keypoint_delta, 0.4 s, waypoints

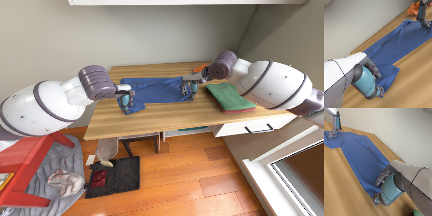R 148 407 502, -3 100 2, -56 -3 83, 26, tips 21 32 154, 29 79 155, 6 79 155. L -178 407 408, 0 100 3, 0 3 -100, 28, tips 21 -29 153, 30 -78 155, 6 -78 155. Base. Head 0 46. Camera 1229, 0 72 69, 100 0 0

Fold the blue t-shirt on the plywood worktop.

R498505502489499516509500487t500510500i500490500m500492500 L499504503501500510501500491t501500500i500510500m500510500 E500500
